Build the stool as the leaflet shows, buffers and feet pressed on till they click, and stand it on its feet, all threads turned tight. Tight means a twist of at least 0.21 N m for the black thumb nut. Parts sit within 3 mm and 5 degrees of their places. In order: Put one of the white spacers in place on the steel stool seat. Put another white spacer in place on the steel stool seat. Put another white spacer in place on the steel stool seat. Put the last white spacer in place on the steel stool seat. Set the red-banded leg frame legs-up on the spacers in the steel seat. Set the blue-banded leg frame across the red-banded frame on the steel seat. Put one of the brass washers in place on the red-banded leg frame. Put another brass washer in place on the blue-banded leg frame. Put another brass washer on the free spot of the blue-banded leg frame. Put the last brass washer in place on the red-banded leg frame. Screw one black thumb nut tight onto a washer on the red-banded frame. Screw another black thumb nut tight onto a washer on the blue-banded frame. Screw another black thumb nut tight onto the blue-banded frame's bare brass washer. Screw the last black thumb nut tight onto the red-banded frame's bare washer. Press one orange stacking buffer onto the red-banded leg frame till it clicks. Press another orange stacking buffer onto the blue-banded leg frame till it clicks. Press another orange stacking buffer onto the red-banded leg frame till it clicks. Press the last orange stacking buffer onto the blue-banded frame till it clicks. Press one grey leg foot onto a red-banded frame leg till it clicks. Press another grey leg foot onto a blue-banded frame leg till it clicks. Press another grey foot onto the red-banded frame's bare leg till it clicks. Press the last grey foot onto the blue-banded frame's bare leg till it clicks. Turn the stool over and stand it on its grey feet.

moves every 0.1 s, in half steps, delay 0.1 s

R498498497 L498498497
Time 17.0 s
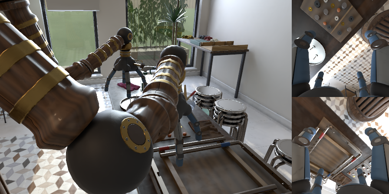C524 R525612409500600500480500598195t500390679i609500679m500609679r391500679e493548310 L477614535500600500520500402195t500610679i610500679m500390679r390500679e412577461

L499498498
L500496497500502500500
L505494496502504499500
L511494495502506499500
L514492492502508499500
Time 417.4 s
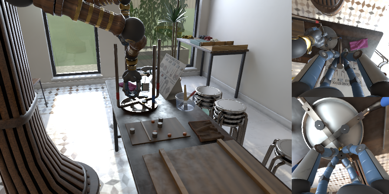C524 R481650594499600501429500430024t500480675i525497677m497523676r481500675e488532500 L469569636500600500406500533014t500516679i517500679m500483680r483500679e383502694

Lt498488493
Lt498488493
R498500497 Lt498488493
R497508500 Lt498488493m498518490
R497516502499500498500i482506491 Lt498488493
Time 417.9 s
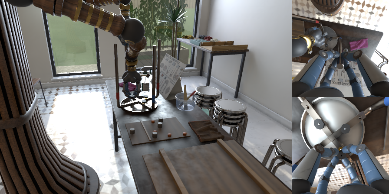C524 R481650594499600501429500430024t500480675i525497677m497523676r481500675e488533500 L469569636500600500406500533014t500516679i517500679m500483680r483500679e383502694

R497516502 Lt498488493
R499514498t500504498 Lt498488493
R498512497 Lt498488493
R498512497 Lt498488493
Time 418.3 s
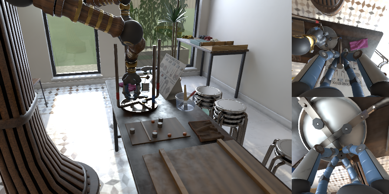C524 R481654595500600500429500430024t500480675i525497677m497523676r481500675e487535502 L469569636500600500406500533014t500516679i517500679m500483680r483500679e383502694

R499512498e494504509 Lt498488493
R499514498 Lt498488493
R500508500i482505490 Lt498488493
Rm505484492 Lt498488493
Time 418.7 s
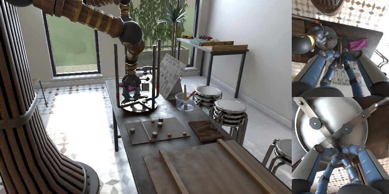C524 R480657594500600500429500430024t500480675i525497677m497523676r481500674e486536503 L469569636500600500406500533014t500516679i517500679m500483680r483500679e383502694

Rr512502493 Lt498488493
Ri483505491m505484491 Lt498488493
Lt498488493
R500496500503504500500 Lt498488493
R502496499503510500500 Lt498488494
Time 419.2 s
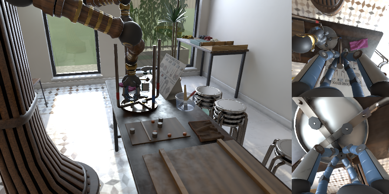C524 R480658594500600500429500430024t500480675i525497676m497523676r480500675e486536503 L469569636500600500406500533014t500516679i517500679m500483680r483500679e383502694

R502496499500520500500 Lt498488494
R500496500500536500500e492520496 Lt498488493
R502496499502564499500e486542483 Lt498488493
R503496498502586499500m505483491 Lt498488493
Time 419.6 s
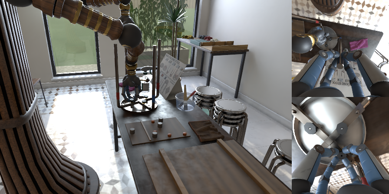C524 R481658594500600500415500448024t500480675i525497676m497524676r480501675e485539502 L469569636500600500406500533014t500516679i517500679m500483680r483500679e383502694

R503496498503596500500 Lt498488493
R503496498502598499500 Lt498488493
R502496496500600500500e486526495 Lt498488493
R502496496500600500500i483506491m504483491 Lt498488493
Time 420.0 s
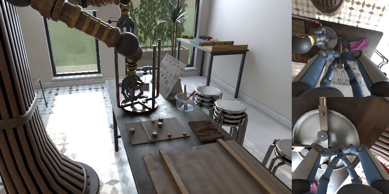C524 R482657594500600500404500529024t500480675i525497676m498523676r481501675e481548496 L469569636500600500406500533014t500516679i517500679m500483680r483500679e383502694

R499496496502598499500i482506491 Lt498488493
R499496496502598499500r512501493e484528492 Lt498488493
R499496496502598499500 Lt498488493
R499496496500598500500 Lt498488493
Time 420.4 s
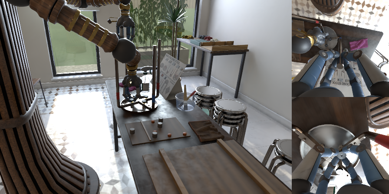C524 R482657593500600500443500582024t500480675i525497677m498523676r481501675e479554494 L469569636500600500406500533014t500516679i517500679m500483680r483500679e383502694

R498496497500572500500i482507490e486522498 Lt498488493
R498496497502530499500 Lt498488493
Lt498488493
Lt498488494
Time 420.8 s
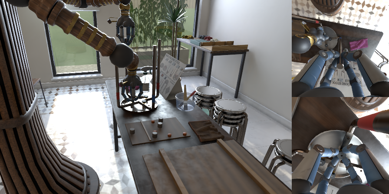C524 R482658593500600500481500598024t500480675i525497676m498523676r481500675e476558492 L469569636500600500406500533014t500516679i517500679m500483680r483500679e383502694

Rt500503498i483504491m504484491 Lt498488493
R497496500500498500500t500502499i492503496m502492496r506501497 Lt498488493
R493496500500494500500t500501500i500501500m500500501r500501500 Lt498488493
R491496501500486500500t500499500i501500500m500501500r499500500 Lt498488493
R493498500500474500500t500499500i502500500m501502500r499501500 Lt498488493
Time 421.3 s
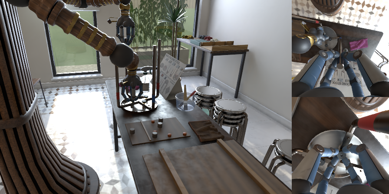C524 R482657593500600500478500597026t500478676i526497677m497524677r479500676e476558493 L469569636500600500406500533014t500516679i517500679m500483680r483500679e383502694

R494498499502452499500t500498499i502501500m501502499r499501499 Lt498486492i485500491m497520488r520500488
R496498498502426499500t500498499i503501500m501504500r498500499e515474511 Lt498488493i487500493m498518490r518500490
R498498497500410500500t500498499i502500500r497500499 Lt498488493
R499498496500406500500i501500500 Lt498488493
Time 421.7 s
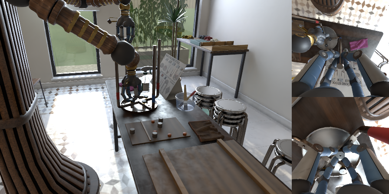C524 R481657594500600501445500583031t500475675i528497677m498526676r477500675e478555493 L469569636500600500406500533013t500516679i517500678m500483680r483500679e383502694

R498500497500406500500r499500500e514470517 Lt498488493
R499498498500406500500t500499501m500501500r498500501 Lt498488493
R500496497500406500500t500496502i502502501m501503501r495500502 Lt498488493i487499493
R498498497500406500500t500494503i504502502m501504502r493500503e510472517 Lt498488493
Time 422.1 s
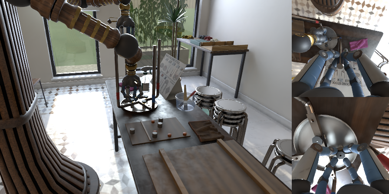C524 R481657594500600500403500525035t500474675i529497677m498528677r475500675e482548496 L469569636500600500406500533014t500516679i517500679m500483680r483500679e383502694

R498498497500406500500i504502502m502504502r494500503 Lt498488493
R500498497500406500500t500497502r496500502 Lt498488493
R499498498500406500500t500498501e507478517 Lt498488493
R499498498500406500500m500501500 Lt498488493
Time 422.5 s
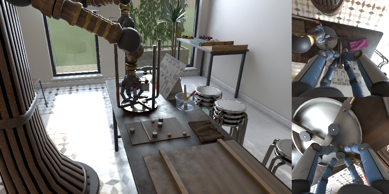C524 R481658593500600500416500446046t500467679i533499679m500533679r468500678e485541499 L469569636500600500406500533014t500516679i517500679m500483680r483500679e383502694

R499496498500406500500r499500500e504478516 Lt498488493
R499498498501408502500 Lt498488493
R500498497501432502500 Lt498488493
R498498497500470500500 Lt498488493
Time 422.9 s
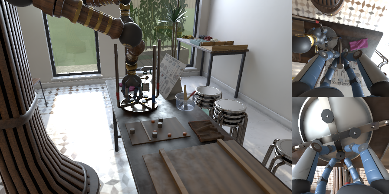C524 R481657594499600500471500404047t500467679i533499679m500533679r467500678e486537502 L469569636500600500406500533014t500516679i517500679m500483680r483500679e383502694

Lt498488494
Lt498488493
Rt500501500 Lt498488493
R498498497500504500500t500506500i494501500m500494500r505500500 Lt498488493
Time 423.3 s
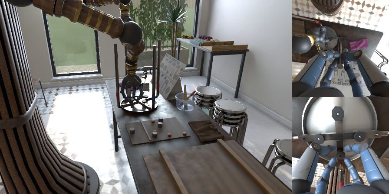C524 R481657594500600500478500402047t500467679i533499679m500533679r467500678e486537502 L469569636500600500406500533014t500516679i517500679m500483680r483500679e383502694

R498498497500508500500t500512500i489501500m500489500r511500500 Lt498488493
R499498498500514500500t500512500i488500500m500488500r511500500e498500504 Lt498488493
R499498498500524500500t500505500i494500500m500495500r505500500 Lt498488493
R499498498502548499500i496500500r505500500 Lt498488493
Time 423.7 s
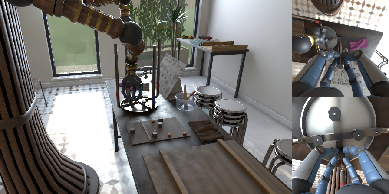C524 R481657594499600500469500405027t500478679i523500679m500524680r476500679e486537502 L469569636500600500406500533014t500516679i517500679m500483680r483500679e383502694

R499500498502574499500t500505498i494500497m500493497r505499498e493518493 Lt498488493
R498500497500590500500t500511495i486500492m499484492r513499493 Lt498488494
R498500497500594500500t500515492i478501487m498476487r520499488e491524494 Lt498488493
R498498497500594500500t500515491i478501487m498477487r521499488 Lt498488493
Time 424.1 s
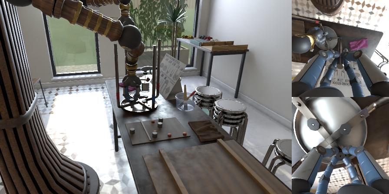C524 R481657593500600500416500445024t500479679i522500679m501523679r478500678e485541499 L469569636500600500406500533014t500516679i517500679m500483680r483500679e383502694

R499498498500594500500r520500489 Lt498488493
R497498500500594500500e488524494 Lt498488493
R496498498500594500500t500514492 Lt498488493
R497498500500594500500 Lt498488493
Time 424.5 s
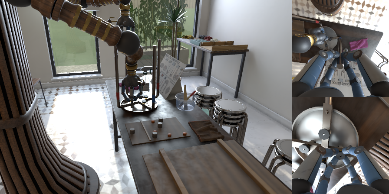C524 R481658593500600500401500515024t500480678i522500678m500523679r478500678e482547496 L469569636500600500406500533014t500516679i517500679m500483680r483500679e383502694

R497496500500594500500e485526496 Lt498488493
R497496500502594499500 Lt498488493
R497498500502594499500 Lt498488493
R497496500500594500500e480528500 Lt498487493i486499492m498519489r519501489
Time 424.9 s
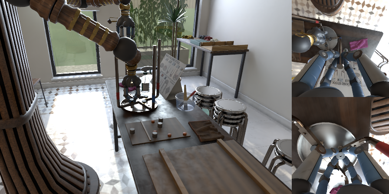C524 R481658593500600500437500577024t500479678i522500678m500523679r478500678e479554493 L469569636500600500406500533014t500516679i517500679m500483680r483500679e383502694

R498496501500594500500 Lt498486492i484499491m498521488r521501488
R498498501500570500500 Lt498484491i481499489m498523486r523501486
R500496500500530500500 Lt498486492i484499491m498521488r521500488
Lt498484491i481500489m498523486r523501486
